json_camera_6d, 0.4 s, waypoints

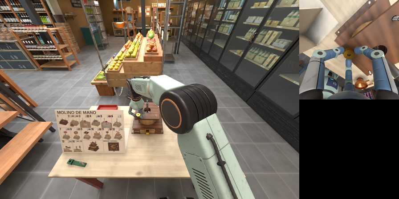R -80 105 697, 0 75 66, 94 -23 25, 31, tips 0 -23 145, 19 12 145, -22 11 146. Base. Head 0 41. Camera 717, 0 -75 -66
{"arm": {"position": [-0.080, 0.105, 0.697], "rotation": [-0.340, -0.624, 0.703, 0.940, -0.226, 0.255], "gripper": 0.031, "thumb": [0.000, -0.023, 0.145], "index": [0.019, 0.012, 0.145], "middle": [-0.022, 0.011, 0.146]}, "base": [0.000, 0.000, 0.000], "head": [-0.001, 0.722]}

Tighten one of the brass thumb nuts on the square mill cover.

{"arm": {"position": [-0.079, 0.105, 0.697], "rotation": [-0.949, -0.211, 0.233, 0.314, -0.627, 0.712], "gripper": 0.037, "thumb": [0.000, -0.027, 0.146], "index": [0.022, 0.013, 0.146], "middle": [-0.023, 0.013, 0.146]}, "base": [0.000, 0.000, 0.000], "head": [-0.002, 0.722]}
